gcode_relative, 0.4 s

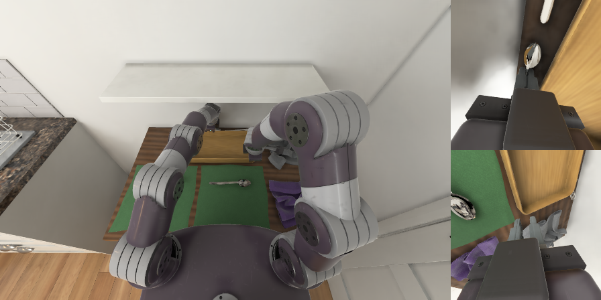R 455 -129 102, 41 -15 -90, 91 -1 41, 18. L 695 92 21, 41 14 -90, -91 1 -41, 5. Base. Head 0 52. Camera 19 0 691, 61 0 -79, 0 -100 0

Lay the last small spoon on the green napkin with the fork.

T2 G91 G1 X2.9 Y0.2 Z7.7 A0.0 B-9.2 C0.1 S5.1
